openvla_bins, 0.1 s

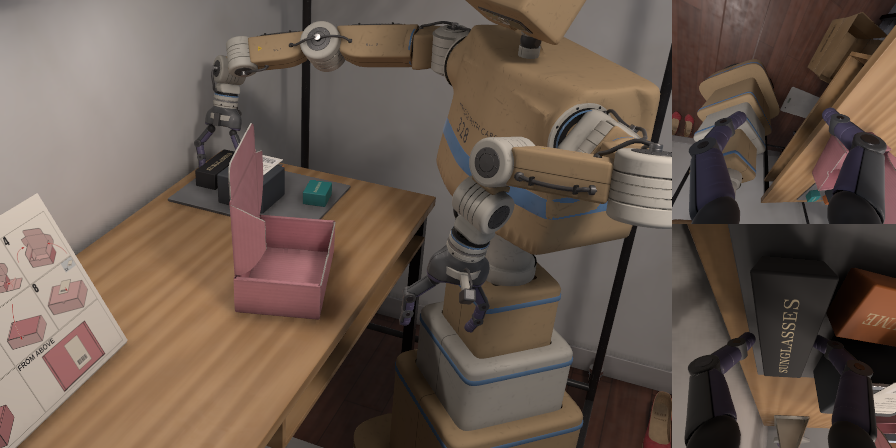R -291 -142 1974, -15 96 22, 93 22 -29, 66, tips 0 -42 146, 0 40 146. L 164 155 1280, -19 78 60, -98 -12 -16, 91, tips 0 54 146, 0 -53 147. Base. Camera 897, 3 -87 -49

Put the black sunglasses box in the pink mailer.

128 128 128 128 128 128 136 128 128 128 128 128 128 128 128 128 128 128 128 184 128 128 128 128 128 128 128 128 128
